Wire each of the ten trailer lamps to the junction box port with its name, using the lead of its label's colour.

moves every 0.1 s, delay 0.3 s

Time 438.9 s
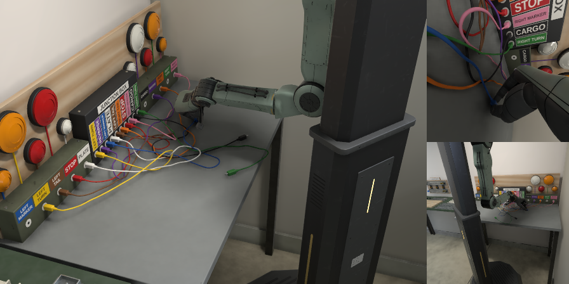C531 R482709632529576558411500545000t519543648i521571650m508552586r487549576e568646549

Rm500500496r500501497
Rm500500496r500501497
R500497500
R500493500m500501497r500501497
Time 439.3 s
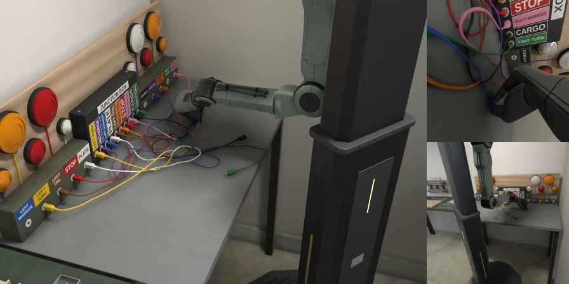C531 R482709632529576558411500545000t519544648i522571650m508553581r487549573e568646549

R500488500
R500485500
R500486500m500501499r500501499
R500490500
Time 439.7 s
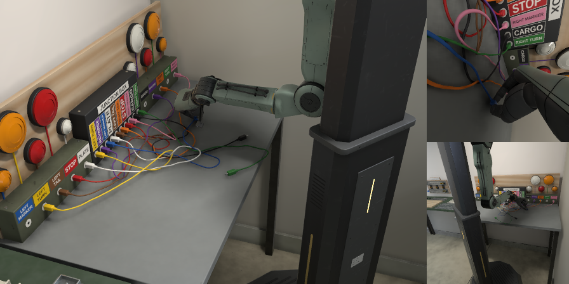C531 R481707632529576558411500545000t519544648i522571650m508553577r487550569e568646549

hold
hold
hold
R499498497500498500500t503518494i502482494
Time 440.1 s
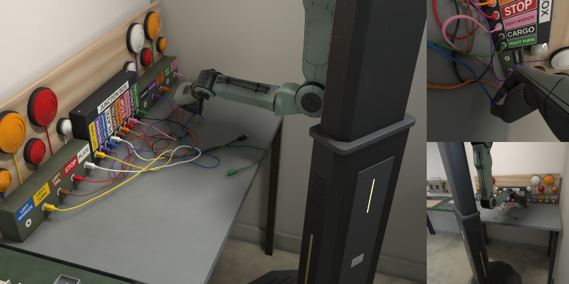C531 R481702632529576558411500545000t519544648i522571650m508554576r487551568e569646549

R498496494500496500500
R497494488500492500500i502482493
R495491484500487500500
R493489480500484500500
R491488479499482500500
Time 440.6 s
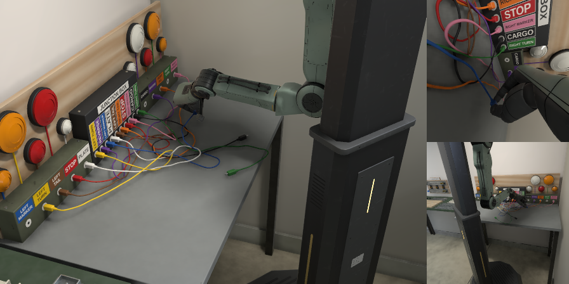C531 R481701631527576559409500542000t519544648i521571650m508554576r487551568e570645548

R486487480499481501500
R481487482500481501500
R480488482500482500500
R482489482499482500500
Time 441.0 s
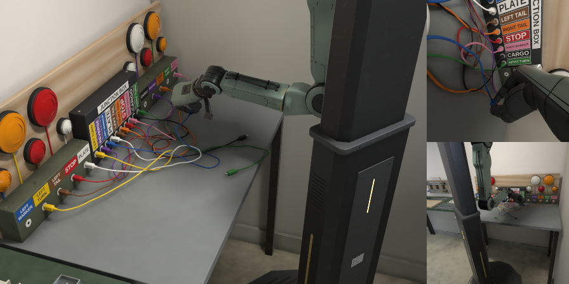C531 R477697623513576563402500521000t519544648i521571650m508554576r487551568e576645545

R484491480499481500500
R485493477499481500500
R486495474499481500500
R487497473500481501500
